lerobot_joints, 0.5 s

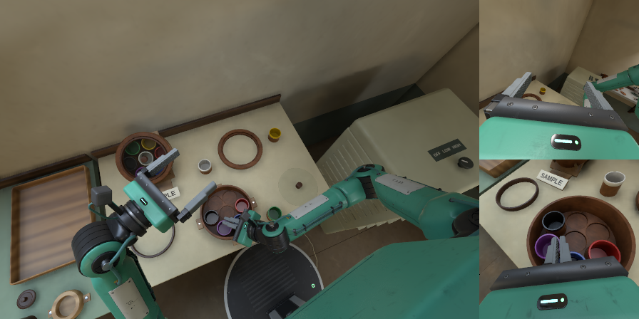R joints 28 24 -88 114 -16 -62 -118, 392 75 55, 62 47 -62, 62 -79 2, 5. L joints 15 19 1 133 -92 72 -21, 468 110 443, 29 -96 -7, -95 -29 13, 110. Torso joints 786. Camera 279 116 871, 34 -23 -91, -50 -86 3
{"right_j1.pos": 27.8, "right_j2.pos": 23.9, "right_j3.pos": -88.5, "right_j4.pos": 114.5, "right_j5.pos": -15.8, "right_j6.pos": -61.9, "right_j7.pos": -118.4, "right_grip.pos": 4, "left_j1.pos": 15.4, "left_j2.pos": 19.3, "left_j3.pos": 0.7, "left_j4.pos": 132.7, "left_j5.pos": -92.0, "left_j6.pos": 72.4, "left_j7.pos": -20.8, "left_grip.pos": 100, "t1.pos": 786.3}

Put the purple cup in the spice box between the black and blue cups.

{"right_j1.pos": 27.9, "right_j2.pos": 23.9, "right_j3.pos": -88.4, "right_j4.pos": 115.0, "right_j5.pos": -15.5, "right_j6.pos": -62.4, "right_j7.pos": -118.6, "right_grip.pos": 18, "left_j1.pos": 15.4, "left_j2.pos": 19.3, "left_j3.pos": 0.7, "left_j4.pos": 132.7, "left_j5.pos": -92.0, "left_j6.pos": 72.4, "left_j7.pos": -20.8, "left_grip.pos": 100, "t1.pos": 786.3}
